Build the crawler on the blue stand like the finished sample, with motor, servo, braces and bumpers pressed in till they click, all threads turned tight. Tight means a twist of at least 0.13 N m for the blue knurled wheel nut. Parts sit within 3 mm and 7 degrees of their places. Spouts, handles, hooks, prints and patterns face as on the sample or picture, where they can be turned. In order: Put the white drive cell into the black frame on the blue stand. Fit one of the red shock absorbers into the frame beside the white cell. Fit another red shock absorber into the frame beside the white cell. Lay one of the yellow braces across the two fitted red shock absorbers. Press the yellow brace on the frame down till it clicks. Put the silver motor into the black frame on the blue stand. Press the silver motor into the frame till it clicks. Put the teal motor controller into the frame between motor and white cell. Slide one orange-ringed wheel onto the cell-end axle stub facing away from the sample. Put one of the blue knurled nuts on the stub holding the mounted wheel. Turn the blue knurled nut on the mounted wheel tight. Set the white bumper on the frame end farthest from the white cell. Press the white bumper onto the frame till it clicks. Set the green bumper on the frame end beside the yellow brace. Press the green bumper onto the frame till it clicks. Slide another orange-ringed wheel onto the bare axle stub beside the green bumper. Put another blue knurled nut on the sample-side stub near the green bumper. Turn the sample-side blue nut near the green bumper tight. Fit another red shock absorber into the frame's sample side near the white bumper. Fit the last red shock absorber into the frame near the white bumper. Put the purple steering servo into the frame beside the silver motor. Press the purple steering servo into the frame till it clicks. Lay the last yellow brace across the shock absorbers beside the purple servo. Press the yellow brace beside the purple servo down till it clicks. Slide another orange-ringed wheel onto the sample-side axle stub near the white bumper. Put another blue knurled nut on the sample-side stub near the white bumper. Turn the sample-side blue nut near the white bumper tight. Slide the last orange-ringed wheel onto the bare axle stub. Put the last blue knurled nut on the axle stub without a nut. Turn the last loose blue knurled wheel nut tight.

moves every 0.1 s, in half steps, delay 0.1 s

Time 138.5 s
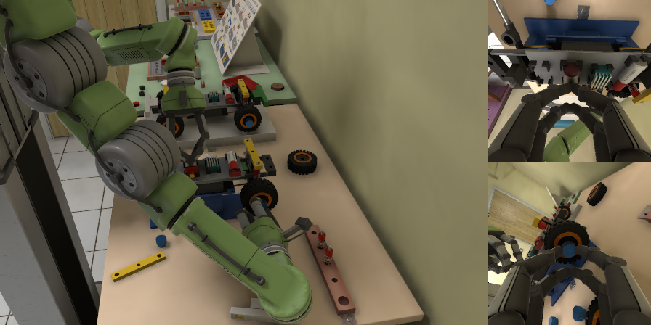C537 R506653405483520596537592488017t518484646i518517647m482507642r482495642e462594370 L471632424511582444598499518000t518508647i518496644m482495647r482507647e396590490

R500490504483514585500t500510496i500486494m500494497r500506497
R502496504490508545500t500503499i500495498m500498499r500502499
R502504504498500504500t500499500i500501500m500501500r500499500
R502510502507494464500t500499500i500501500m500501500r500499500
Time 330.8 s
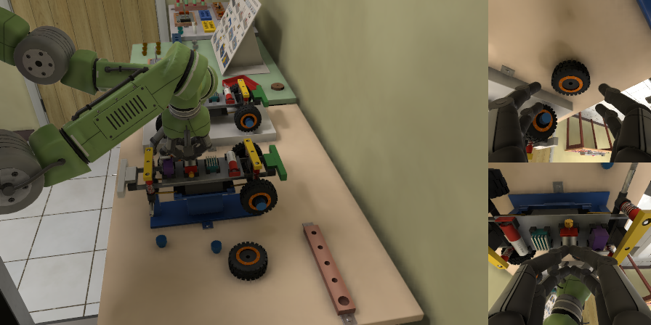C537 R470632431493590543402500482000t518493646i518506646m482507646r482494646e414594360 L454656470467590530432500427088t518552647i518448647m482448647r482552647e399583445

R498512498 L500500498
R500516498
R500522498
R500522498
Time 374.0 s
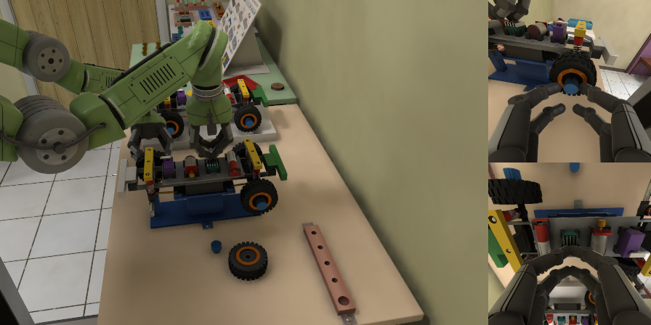C537 R482634435499599516402501482000t518496644i518505645m482505645r482496645e427587374 L443655453520540410409475469025t519520646i518479646m482485646r482515646e391587460

L496496498492488549500t500501500i500504500
L498496498496494528500i500505500
L500498500500500502500t500495498i500505498m500506498r500495498
L502502500504504480500t500489497i500510496m500511495r500489496
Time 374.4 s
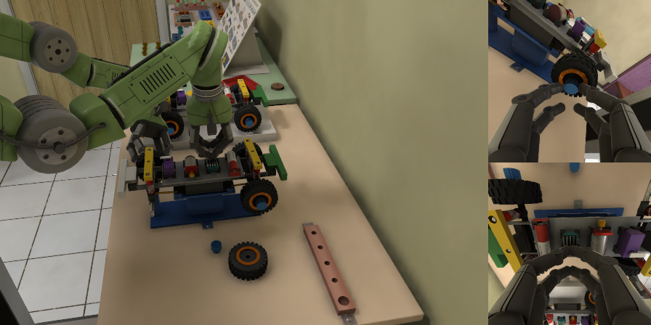C537 R482634435499599516402502482000t518496644i518505645m482505645r482496645e427587374 L442655453513540409423446465021t518521647i518483647m482486647r482515646e393585462

L504504498508510455500
L508504501514514431500t500490497i500510496m500508497r500492497
L510502501519518415500t500489496i500511495m500506497r500494497
L512500501522520410500t500488496i500514495m500508497r500492497
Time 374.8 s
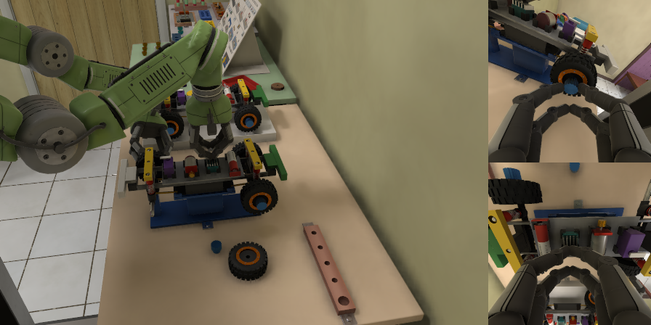C537 R482634435499599516402502482000t518496644i518505645m482505645r482496645e427587374 L443656453521540411406482470018t518518647i518485646m482494643r482507644e389589458

L512498501526520408500t500487495i500515494m500509496r500491496
L512496501530518406500t500486494i500517493m500511495r500489495
L510494501534518407500
L508492501538520407500t499484494m500512495r500488495
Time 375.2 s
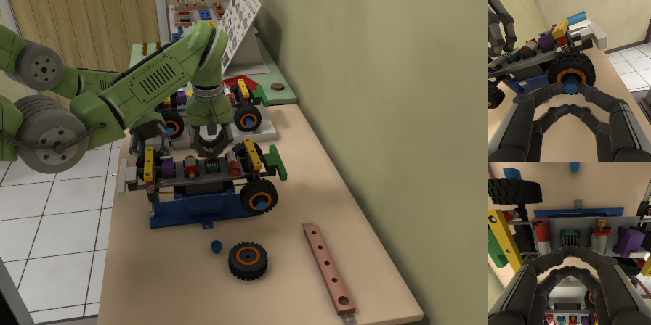C537 R482634435499599516402502482000t518496644i518505645m482505645r482496645e427587374 L446655454536538415415550487016t519518647i518486645m482495643r482506643e384594452

L506490501540518415500
L502490500536514429500t499488496i500513496m500509496r500491496
L500496498t500496499i500505499m500503499r500497499
L500502498502500498500t500501499i500500501m500499499r500500499
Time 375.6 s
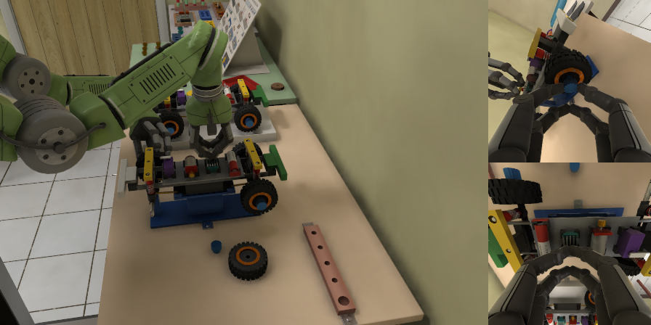C537 R482634435499599516402502482000t518496644i518505645m482505645r482496645e427587374 L448653454548536420455588513016t519518647i518485645m482495644r482506644e380596447

L498506496483494533500t500502500i500499500m500499500r500501500
L496510496471490558500t500502499i500499499m500498499r500502499
L494512495465486577500t500502500i500498500m500498500r500503500
L492510495464482589500t500503500i500498500m500497500r500503500e524488528
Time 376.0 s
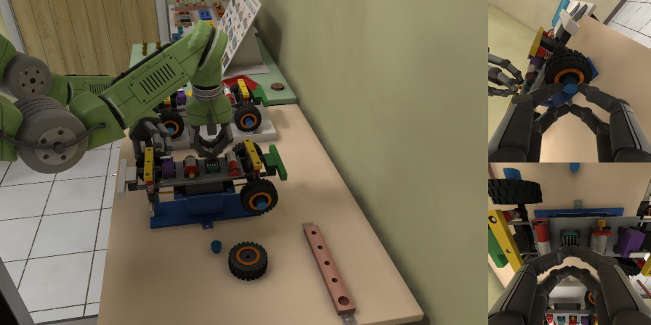C537 R482634435499599516402502482000t518496644i518505645m482505645r482496645e427587374 L447654454542537417432573498021t519520647i518482645m482493643r482508644e383594451

L490508497464480595500t500501500i500498500
L490504499468480596500
L488502497471480598500t500499500m500493501r500507501
L488498497475480596500t500497500i500500501m500496503r500503503
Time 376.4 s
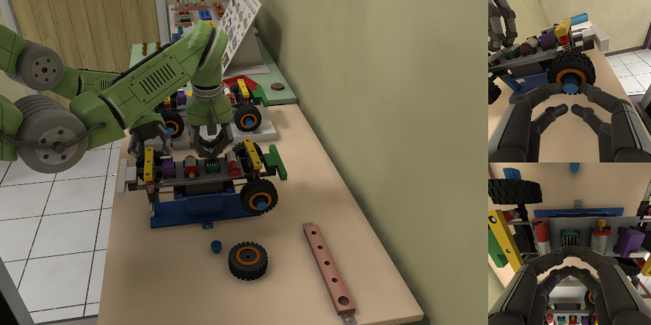C537 R482634435499599516402502482000t518496644i518505645m482505645r482496645e427587374 L444656453527539412404510475025t519522647i518481645m482490644r482511644e389590457

L490496497481482585500t500495500i500502501
L492494497486484571500t500495500
L496496498492490549500t499500500i500504501
L498498498498494528500t500501499i500504500
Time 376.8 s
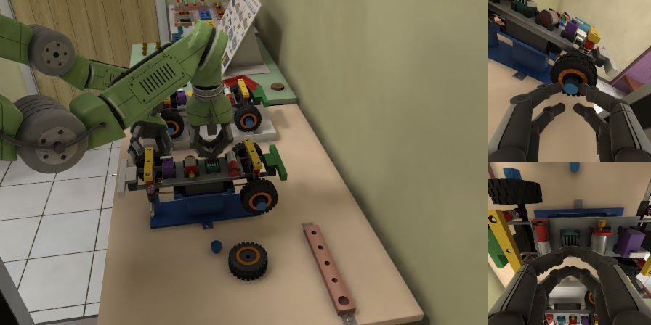C537 R482634435499599516402502482000t518496644i518505645m482505645r482496645e427587374 L442655453514540409421450466021t518519647i518482646m482486647r482514647e393585462

L500498500502498504500t500496498i500502499m500503499r500496498
L502500498504504480500t500489497i500509496m500511496r500489495
L506502499508510453500t500484495i500516493m500517492r500482492
Re496504496 L508504501512516431500i500516493m500515493e478530478
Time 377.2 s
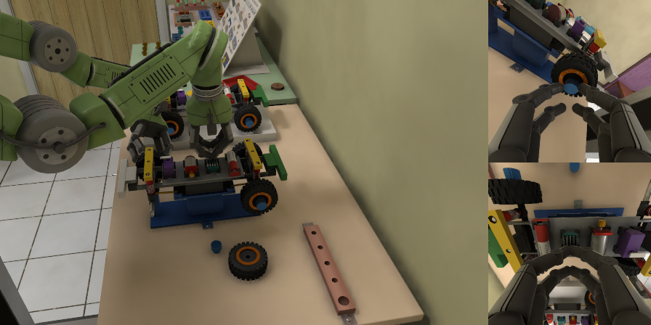C537 R482634435499599516402501482000t518496644i518505645m482505645r482496645e427587374 L442655453515540410417455466018t518518647i518484646m482492645r482508644e392586461

L510504501517518415500t500485494i500518492m500512494r500488494
L512502501522518410500
L512498501528520406500i500517493
L512496501532520406500r500489495
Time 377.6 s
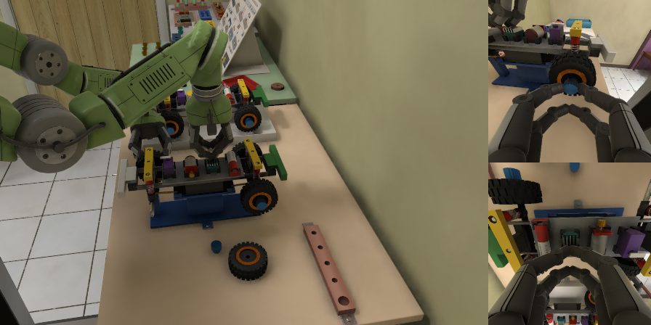C537 R482634435499599516402502482000t518496644i518505645m482505645r482496645e427586374 L445656453528539412404517477016t519518647i518485645m482494643r482505643e386592455

L510494501534520407500
L508492501538518409500
L506490501538516415500
L504490500534514429500t500489496i500511496m500509496r500491496
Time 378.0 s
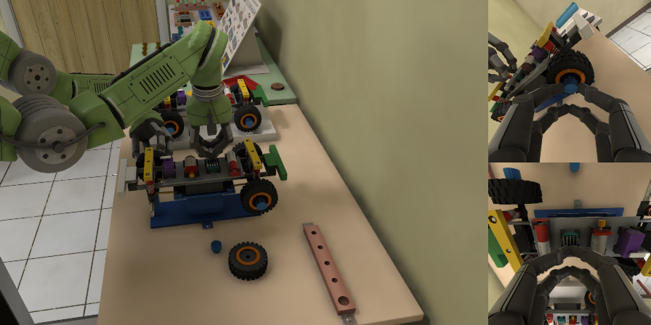C537 R482634435499599516402502482000t518496644i518505645m482505645r482496645e427586374 L447654454543537418436577501016t519518647i518485645m482494643r482505643e381596448

Lt500496499i500504499m500503499r500497499
L500502498502502498500t500500499i500499500m500499500r500501500
L498506498485496531500t500501500m500499500r500501500
L496510496473490556500t500502500i500498501m500498500r500502500
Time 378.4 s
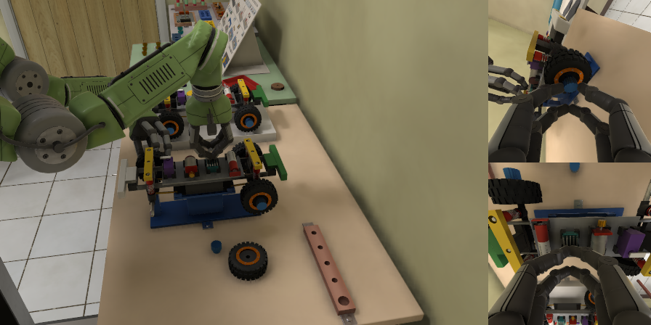C537 R482634435499599516402502482000t518496644i518505645m482505645r482496645e427586374 L448653454547536419451587510019t519519647i518484645m482492644r482506644e381597448

L494510495465484577500t500502500i500498500m500498500r500502500
L492510495462482591500t500503500i500498500m500497500r500503500
L490508497466480595500t500502500
L490504499468480596500t499500500m500494501r500506501
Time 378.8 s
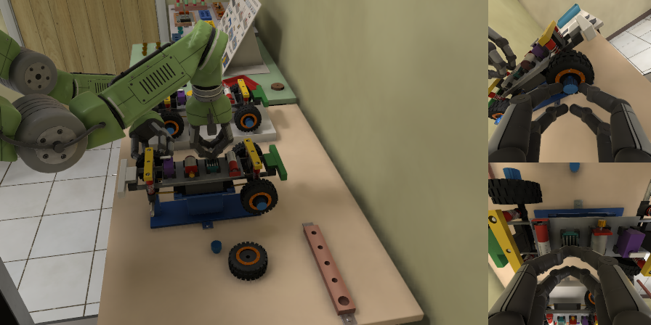C537 R482634435499599516402502482000t518496644i518505645m482505645r482496645e427586374 L446655453534538414412545485024t519522647i518481645m482490644r482509644e385593454

L488502497471480596500i500499501m500492502r500509502
L488498497475480596500t499496500m500497503r500504503
L488496497480482587500t500494500i500502501m500500502e524476522
Re498512496 L492494497488484571500i500503501
